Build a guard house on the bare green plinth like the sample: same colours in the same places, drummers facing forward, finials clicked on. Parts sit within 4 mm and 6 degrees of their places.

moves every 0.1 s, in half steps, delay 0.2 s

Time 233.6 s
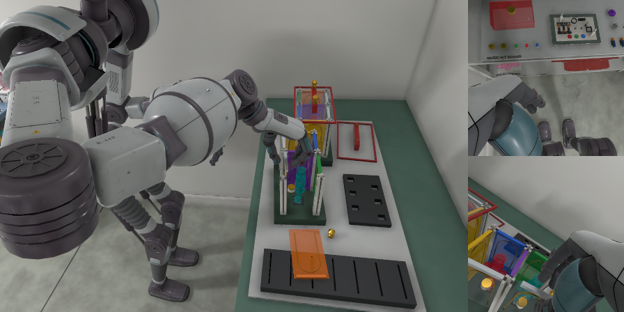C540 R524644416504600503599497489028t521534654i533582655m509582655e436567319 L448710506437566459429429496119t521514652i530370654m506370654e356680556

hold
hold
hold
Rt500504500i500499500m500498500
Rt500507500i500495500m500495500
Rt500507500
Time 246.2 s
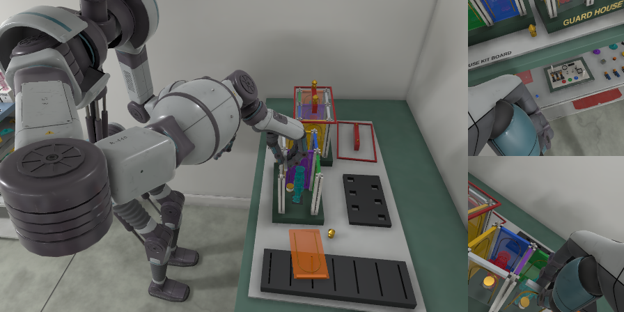C540 R524646418503600500599497489002t521547654i533569654m509569655e440569321 L468696485464591479407464504000t530445600i526439654m508446593e383686565

L530474461503510473500e514508475
L527474460503510473500e516506481
L527476458501512474500e522506490
L525474460501512474500e524504495
L525476458501510474500
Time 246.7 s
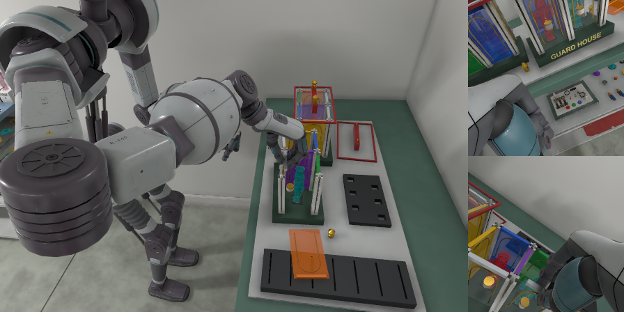C540 R524646418503600500599497489002t521547654i533569654m509569655e440569321 L477689474484598484402486512000t530445600i526439654m508446593e390689560

L525474458498510473500
L518482468498510479500
L509492484
hold
hold
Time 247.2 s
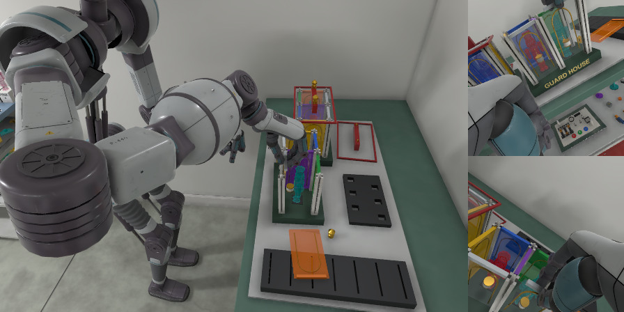C540 R524646418503600500599497489002t521547654i533569654m509569654e440569321 L483683465504599486402507521000t530445600i526439654m508446593e396690558

hold
hold
L509490484498504490500
L517482466498508479500
L521478455498510473500
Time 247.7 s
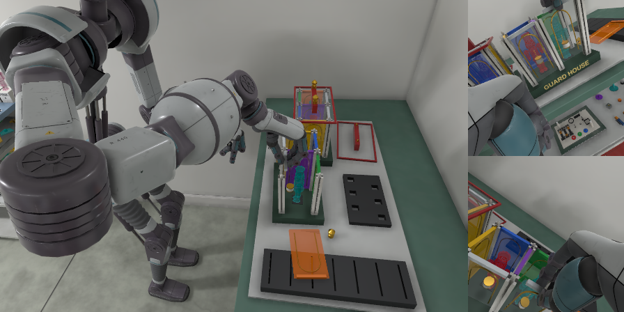C540 R524646418503600500599497489002t521547654i533569654m509569654e440569321 L483683464504599485403508521000t530445600i526439654m508446593e396690558

L521480453498510473500
L521480453496512474500
L521482455494512474500e521498509
L525488458494512474500
L527490458494512472500
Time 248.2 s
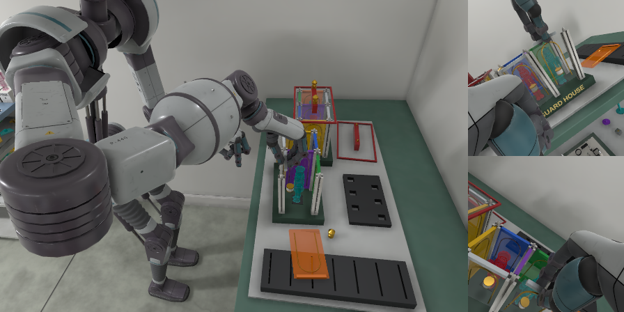C540 R524646418503600500599497489002t521547654i533569654m509569654e440569321 L490677452526595482409530530000t530445600i526439654m508446593e400690556

L528494457492512473500
L531496458493512475500
L534500459493512475500
L534504461492510473500
L537510462490510474500e519498510
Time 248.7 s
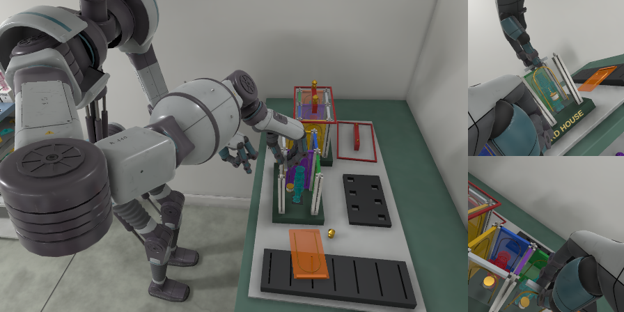C540 R524646418503600500599497489002t521547654i533569654m509569654e440569321 L498674440545586474422551537000t530445600i526439654m508446593e405690558

L541512461491512478500e523498504
L541510463494508485500e525500488
L540508465495504493500
L533510470
L527506477
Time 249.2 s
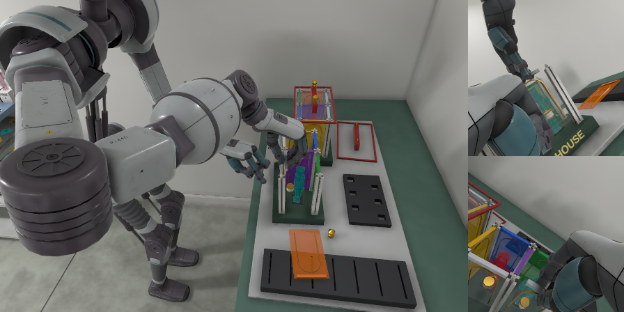C540 R524646418503600500599497489002t521547654i533569654m509569654e440569321 L509676429557575466436567539000t530445600i526439654m508446593e411690557

L517502487
hold
hold
hold
hold
R500500500t503530488i498489496
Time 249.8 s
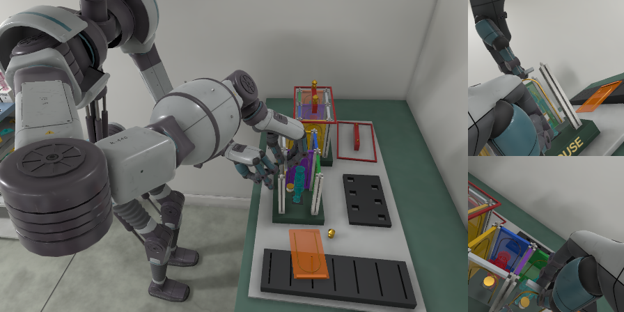C540 R524646418503600500599497489002t521547654i533569654m509569654e440569321 L513677425557574465437567539000t530445600i526439654m508446593e415690552

R499502498
R499500498
hold
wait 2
L503502497
L506506493
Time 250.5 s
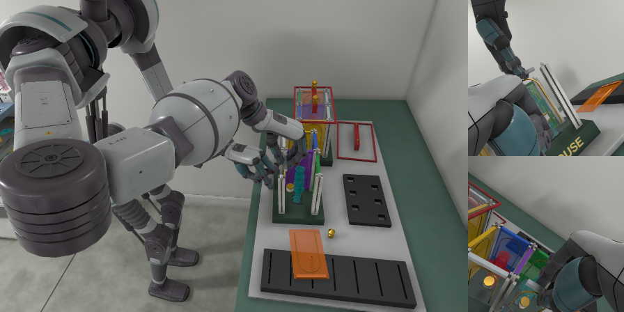C540 R524646418503600500599497489002t521547654i533569654m509569654e440569321 L514677425557574465437567539000t530445600i526439654m508446593e415690553

L508506493
L508506493
L506506493
L506506493
L506506493
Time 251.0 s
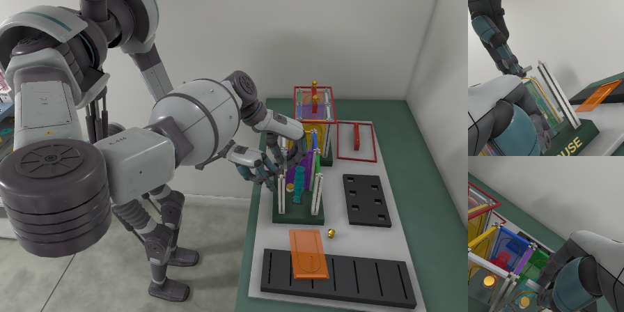C540 R524646418503600500599497489002t521547654i533569654m509569654e440569321 L515678424557574465437567539000t530445600i526439654m508446593e416690551

L506508493
L504510494
L503510497
L501512497
L502512499
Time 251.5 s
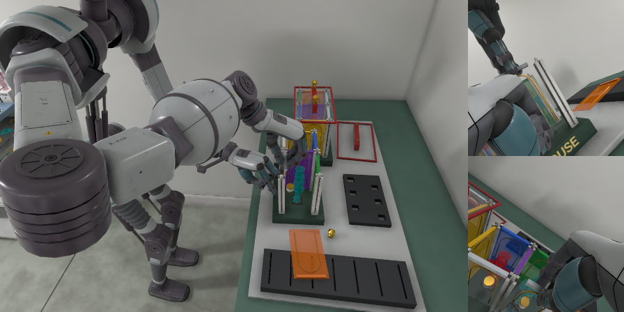C540 R524646418503600500599497489002t521547654i533569654m509569654e440569321 L516680422557574465436567539000t530445600i526439654m508446593e416691549

L500512500
L500512500
L500512500e499500503
Le503500503
hold
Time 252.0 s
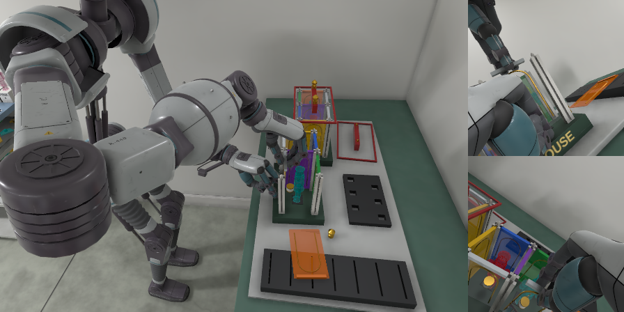C540 R524646418503600500599497489002t521547654i533569654m509569654e440569321 L516683422557574465436567539000t530445600i526439654m508446593e415691549

L500502500
hold
Li500502499
R500500500 L502506499
L502512499
L500514500i500501500
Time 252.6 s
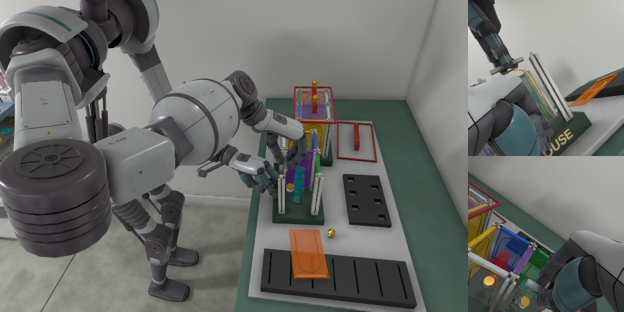C540 R524646418503600500599497489002t521547654i533569654m509569655e440569321 L516684422557574465437567538000t530445600i526439654m508446593e415691549

L500514500i500500501
L502516499i500502500
L504518499i501506498
Li501507498
L504518499i501506498
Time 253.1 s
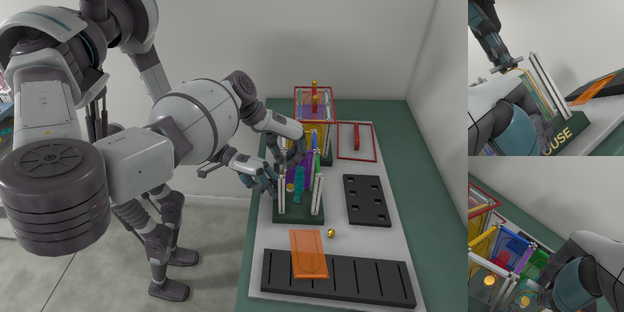C540 R523646418503600500599497489002t521547654i533569654m509570655e440569321 L516685422558574464437568538000t530445600i525436655m508446593e414691549

Li501507498
Li502509497
hold
Li502510497
Rt502531486i498487495m499486493 Li501511496
Rt503533485i498486494m499485492 L504520499i501511496
R504496499
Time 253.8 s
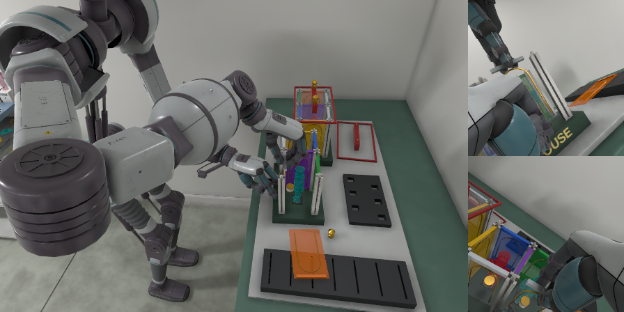C540 R523646418503600500599497489002t521547654i533569654m509570655e440569321 L516685422558573464437568538000t530445600i526437655m508446593e413691549

R502494499
R503492501 Li502511496
R503490503497500499500
L504520499
R504488505 Li502511496
R502486506498500501500 L502520499
R502484506
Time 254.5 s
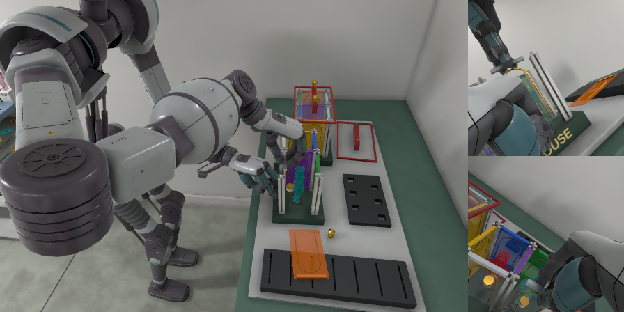C540 R524646418503600499599497489001t521547654i534569654m510570655e441569321 L516685422558573464437568538000t530445600i526439654m508446593e414691549

R505484507497498499500 Li502511496
R505482507497498499500 L500520500
R502480506
R501478504
R503476503502500499500e497482499 Li502511496
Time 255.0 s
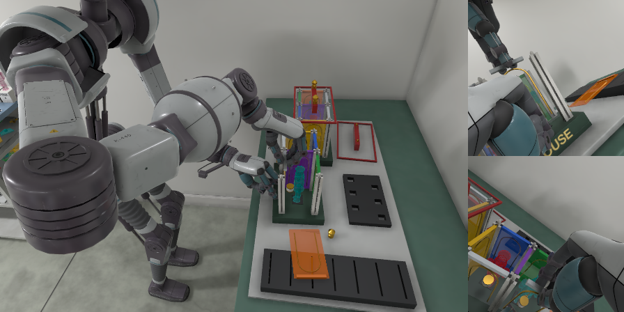C540 R524646418503600497599497489002t521547654i534569654m510570655e442569322 L517685422558573464437568538000t530446600i526440654m508446593e414691549

R503474501504500499500
R503474501
R500490496t504523489i497490496
R502494495502500499500t504524489i497489496 Li501512495
R502490495 L501522497
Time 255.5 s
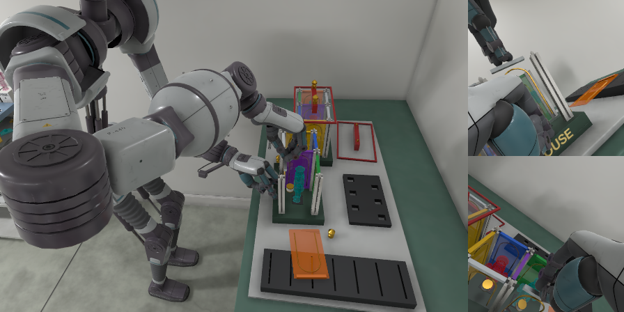C540 R524641419503600498599497489000t521556650i534565653m509566653e441566322 L517685422558573464437568538000t530446600i527439654m508446593e414691549

R501490497 Li501513495
R502492499i497489495m498488494 L500520500
hold
Rt504520491i498491496m499490495 Li502514494
Rt503512495i499495498m500494498
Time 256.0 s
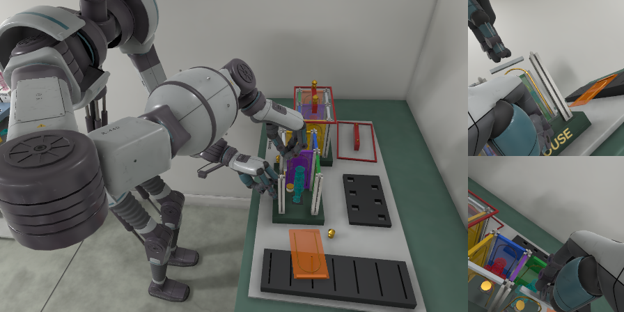C540 R524639418504600499599496489000t520557651i533564653m508566653e440566321 L516685422558573464437568538000t530445600i525439654m508446593e413691549

Rt502505497i500499499m501498499 Li503515494
Rt501498500i500502501m500501501
R502500499501500502500t501496500i501503501m500502501
R502502499503500501500t501492501i501506501m500506501
R502504499504502500500t500486502i502510501m500510501
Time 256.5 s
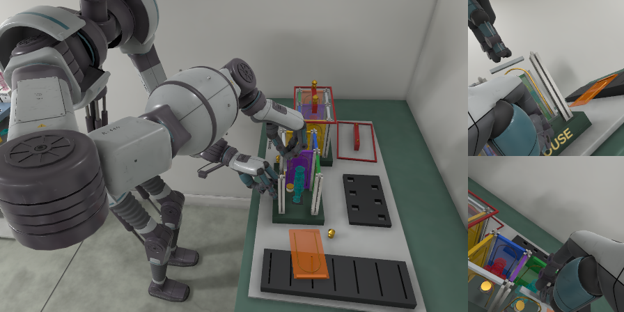C540 R524639418504600499599496489000t520555651i534566653m508566653e440566321 L516685422558573464437568538000t530445600i527439654m508446593e414691549

R501506497504502500500t500485502i500511501m501511501 Li501516493
R502506499504502500500t500490501
R504506499i499503500m501503500
R504510499 Li503516493
R502518499t500500501i499499500m500499500 L500520500i503517493
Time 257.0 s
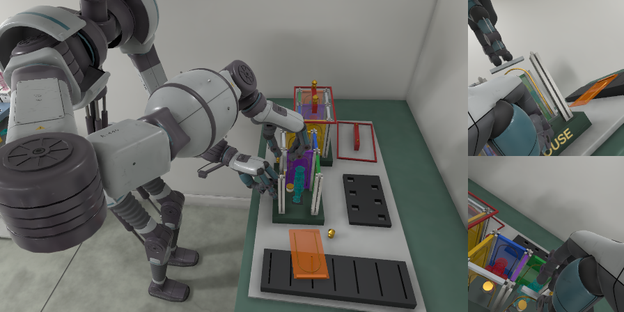C540 R523640418503600502599497487020t521538653i535578655m509579655e439567320 L516685422558573464437568538000t530445600i526439654m508446593e414691549

R502524499m500499500
R502526499t500501500
R501526497
R501526497e503504501
R501522497
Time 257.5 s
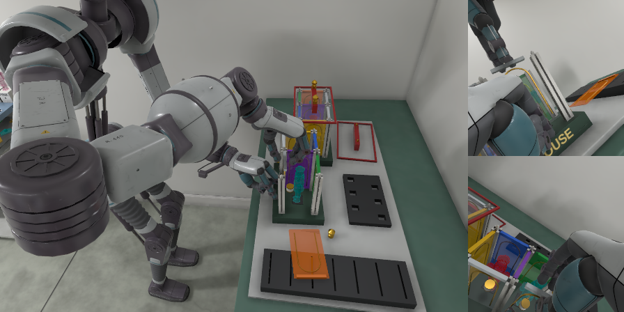C540 R524645418503600503599498487020t521537654i533578655m509578655e439569321 L517684422558573464437568538000t530445600i528440654m508446593e414691549

R502512499
hold
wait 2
Li501516493
hold
R503502497
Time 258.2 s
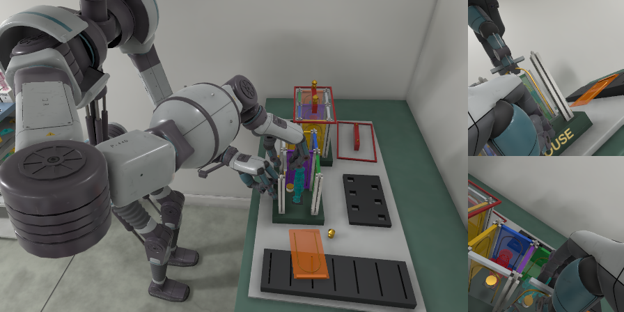C540 R524649418503600503599497487020t521538653i533578655m509578655e440570321 L517684422558573464437568538000t530446600i528440654m508446593e414691549

hold
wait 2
Rt500502500i500496500m500497500
Rt500504500i500494500m500495500
Rt500504500i500493499m500495499
Rt500504500i500493499m500494499
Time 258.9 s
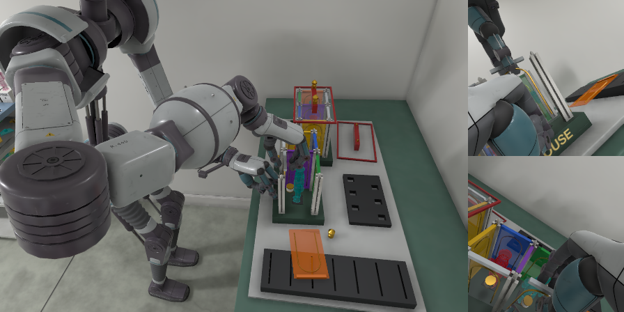C540 R524649418503600503599497487018t521538653i533577655m509578655e440570321 L517684422558573464437568538000t530445600i526440654m508446593e414691549

Rt500504500i500494500m500495500
Rt500504500m500496500
Rt500504500i500496500m500496500
Rt500504500m500495500
Rt500503499i500497499m500499500
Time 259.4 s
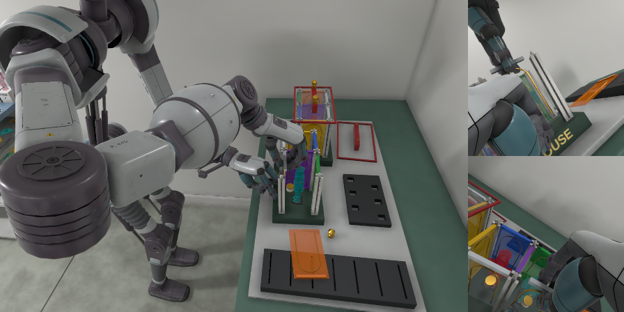C540 R524649418503600503599497487003t521545653i533567655m509569654e440570321 L517684422558573464437568538000t530445600i526440654m508446593e414691549

Rt502516494i498492496m499495496
Rt503528488i497486494m499489493
Rt504531486i496484493m499487492
Ri496484493m499486493
hold
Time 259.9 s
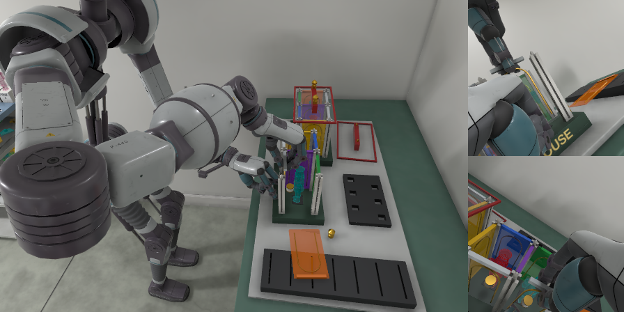C540 R524649418503600503599497487000t522548652i534565654m509567653e440570321 L517684422558573464437568538000t530445600i526440654m508446593e414691549

hold
Ri496484493
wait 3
R501496504498500501500
R501494504
R502492506498500501500
R502490506496500501500
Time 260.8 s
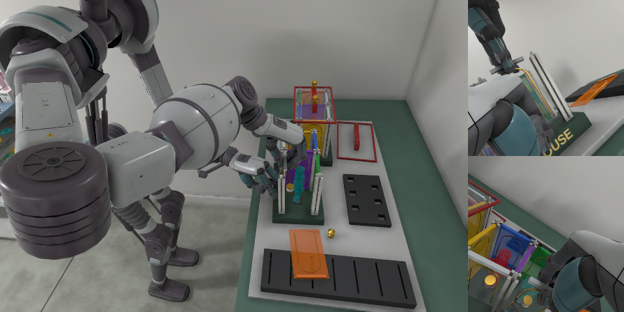C540 R524649418503600502599497487000t522548652i535565654m511566653e440570321 L517684422558573464437568538000t530445600i526440654m508446593e414691549

R503488507
R503486507
R501484508498500501500
R502484510496498501500
R504482509
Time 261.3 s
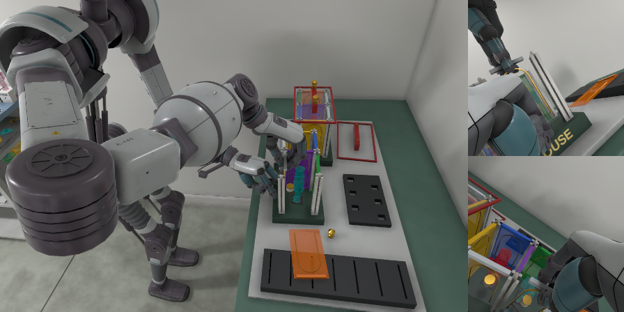C540 R524649418502600500599498487000t522548652i535565654m511566654e442570322 L517684422558573464437568538000t530445600i526441654m508446593e414691549

R502484506498500501500
R499498503496500501500
R501502504
R503500503498500501500 L500522500
R501500504
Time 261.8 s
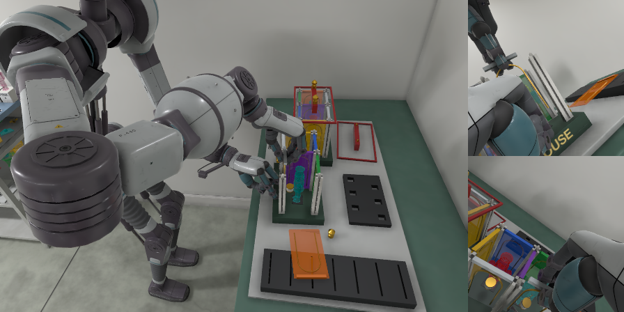C540 R524646420503600497599497488000t522548652i535565654m511566653e444568323 L517684422558573464437568538000t530445600i526440654m508446593e414691549

R501500502499500503500
hold
hold
R502500499500500500500
Lm500500501
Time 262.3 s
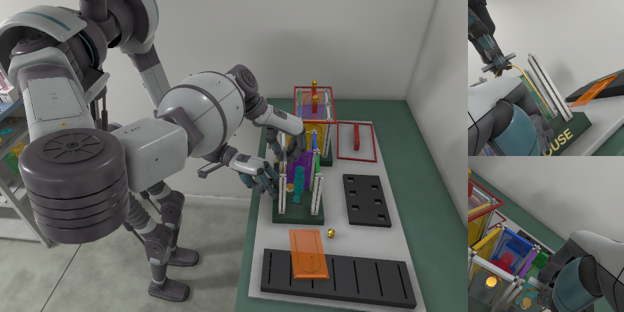C540 R524646421502600495599498488000t522548652i535565654m511566653e446568324 L517685422558573464437568538000t530445600i526440654m508446593e413691549

hold
hold
R500500500500502500500
R500498500500504500500 Lm500499500
R499498498501506502500
R499498498501506502500
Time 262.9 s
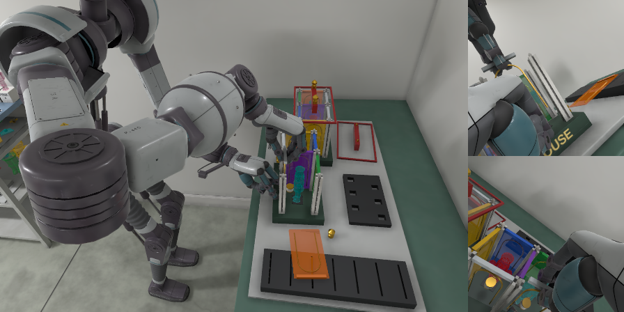C540 R524646421502600495599497487000t522548652i535565654m511566653e446568324 L517685422558573464437568538000t530445600i526440654m508446593e413691549

R498498501500504500500
R498498501500504500500
hold
hold
hold
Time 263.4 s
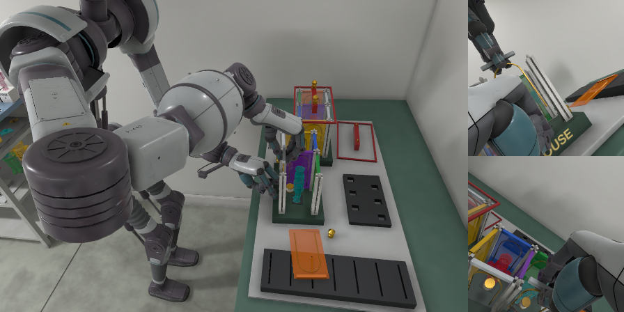C540 R523645421503600495598496483000t522548652i535565654m511566653e447568325 L517685422558573464437568538000t530445600i526440654m508445593e413691549

L502506499501500502500
L500506500503500503500i504517493
L496498506
L491486510i503514494
L489478515i503513494
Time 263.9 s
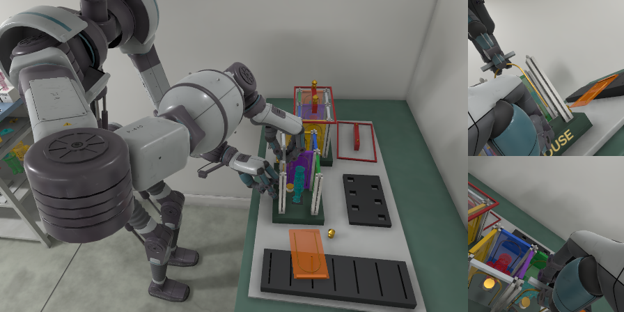C540 R523645420503600495598497482000t522548652i535565654m511566653e447568325 L517684422558573465437568538000t530446600i526443653m508446593e413691549

L485474517i501506497
Rt503530486m496488493 L480482521i499500500m500501500
L474492523i499497501
L468496529i499496502e478496532
L464494533501498504500i500497501e475494535
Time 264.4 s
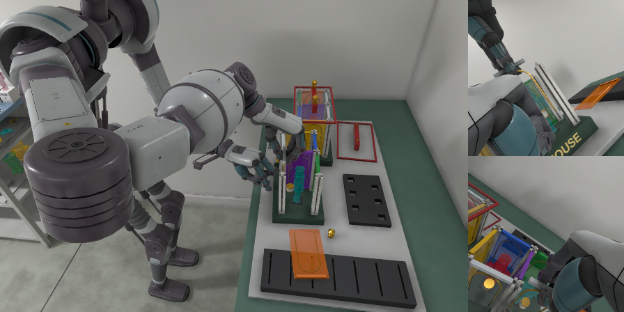C540 R524645420502600495598497482000t521548652i534565654m509566653e447568325 L513679426557574465437567539000t529446600i527445652m508446593e413690553

L461492538502494512500e475496525
L460490541505492519500i500499500
L462496540507490525500i500501500
L466496539509488524500i499500500
L466500539507488525500
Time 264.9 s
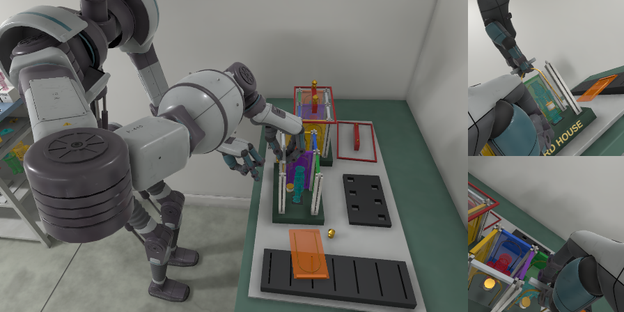C540 R523645420502600495598497482000t521548652i534565654m507566653e447568325 L502677436551580469429560537000t530445600i526441653m508446593e407689560

L466502541508488527500i500501500
L470508544508488527500i500501500e485500495
L472510545506488528500e489500498
L477514545506488528500e486500497
L477518545506490528500e483502496
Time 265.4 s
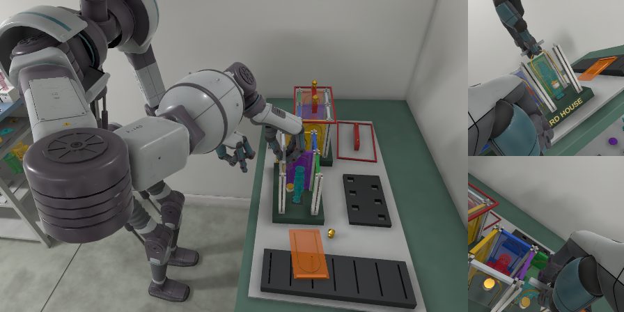C540 R523645420503600495598497482000t521548652i534565654m507566653e447568325 L493678448534592479414540532000t530445600i526440654m508446593e402690559

L479520545504490526500e484502498
L479522545504488526500e485502499
Rt503530487i495483493 L481522546504488526500
L480524544504488526500
L478526543502488527500
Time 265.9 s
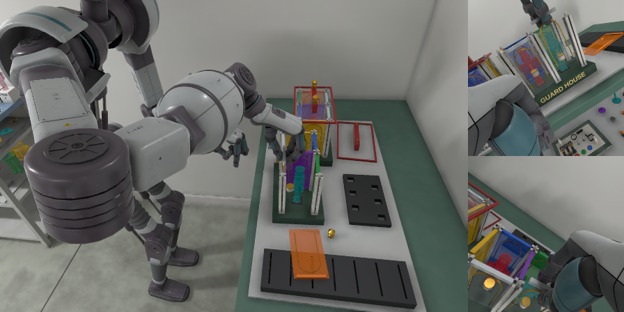C540 R523645420502600495598497482000t521548652i534565654m507566653e447568325 L486683460513598483404517524000t530445600i526440654m508446593e397690560

L478524543502490527500
L478524543502490527500
L475524542500488528500
L475526542499488526500
L473526540499490526500
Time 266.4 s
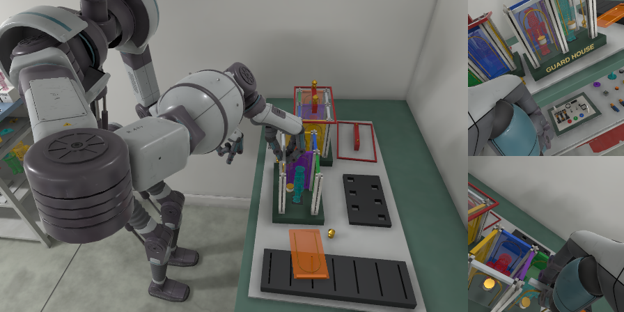C540 R523645420502600495598497482000t520548652i533564655m507566653e447568325 L479690471491598484401493515000t530445600i526440654m508446593e392689560

L473526540499490526500
L470526539497488527500
L470526539497488527500
L470526539497490525500e473492513
L470528539495490526500e471490513
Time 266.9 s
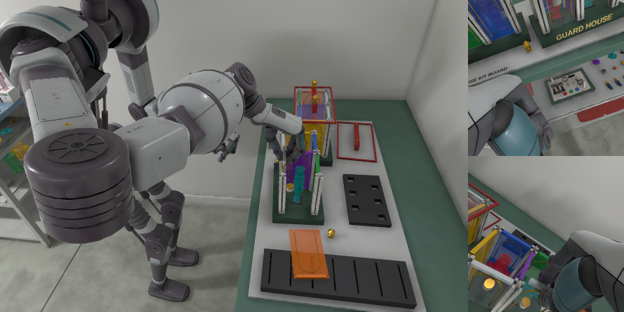C540 R524645420502600495598497482000t520548652i533564655m507566653e447568325 L471696482469593479405470505000t530445600i526440654m508446593e384687562

L468528538495490526500e468490510
L468528538495490526500
L468528538495488526500
L469528537492488524500
L468528538492490524500
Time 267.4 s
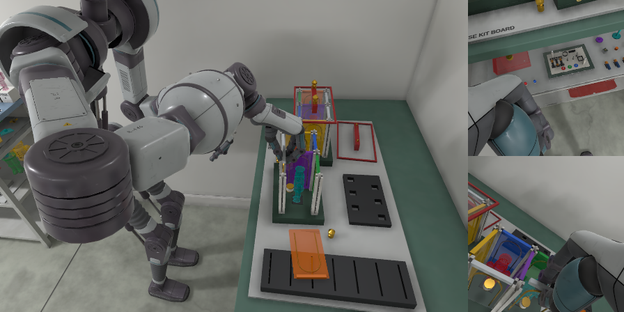C540 R523645420502600495598497482000t520548652i533564655m507566653e447568325 L462703492451582471414449499000t530445600i526440654m508446593e375685565

Rt503530486i496483491m500488494 L466528541492490524500
L466528539492490524500
L466528539494492517500
L467526536497496508500
L478516521
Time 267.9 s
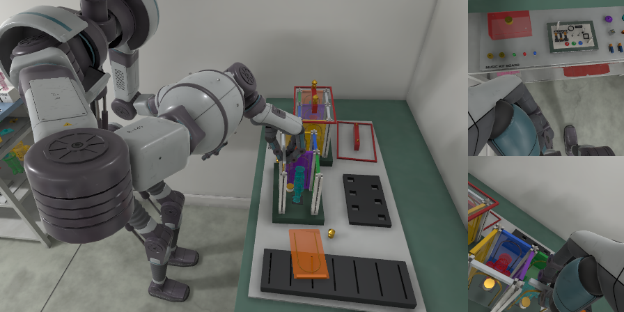C540 R523645420502600495598497482000t520548652i534564654m508566653e447568325 L452710501438567460428431496000t530445600i526440654m508446593e365681566

L490506508501500502500
hold
hold
hold
R497500499
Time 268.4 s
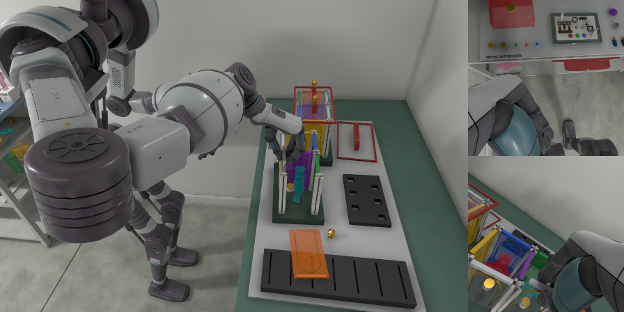C540 R523645420502600495598497482000t520548652i534564654m508566653e447568325 L448713505437565458430429495000t530445600i526440654m508446593e359678568

R499500496503500501500 L500500500
R498500494504500500500
R497500493504500500500
R497500493504500500500
R498500494504500500500
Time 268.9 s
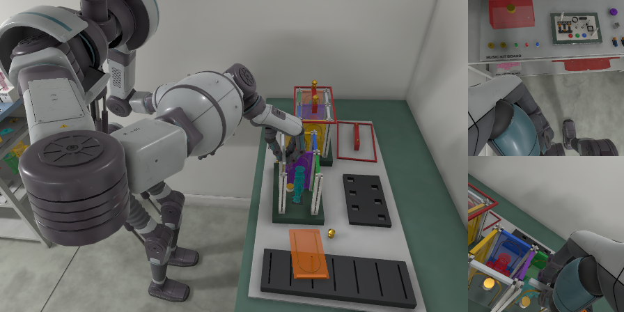C540 R523645420502600497598497482000t520548652i534564654m508566653e445569324 L448713505437566458429429495000t530445600i526440654m508446593e359678568

R499504498
R500508500502500499500
R500512500i494482492
R500512500
R500512500t503530487i498482493
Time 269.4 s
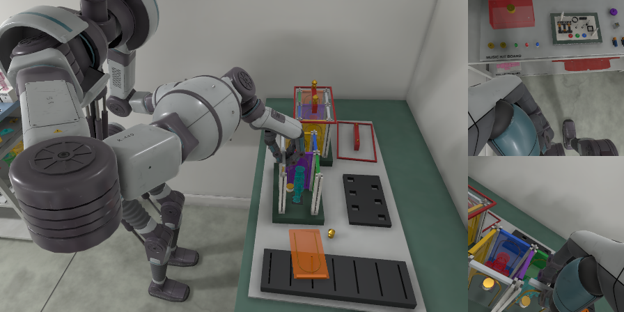C540 R523646419503600499598497482000t520548652i534564654m508566653e443570322 L448713505437566458429429495000t530445600i526440654m508446593e359678568

R500512500i504485494
R500512500i501483492
R500512500i496482491m500488494
R498512501
R498512501
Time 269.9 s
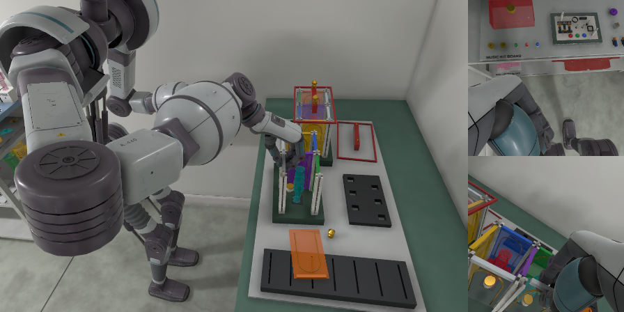C540 R523649419503600500598497482000t519548652i532564654m508567653e443572322 L448713505437566458429429495000t530445600i526440654m508446593e359678568

R500512500i491482491m498490496
R500514500
R500514500e503498503
R500512500e503498501
R500508500501500502500
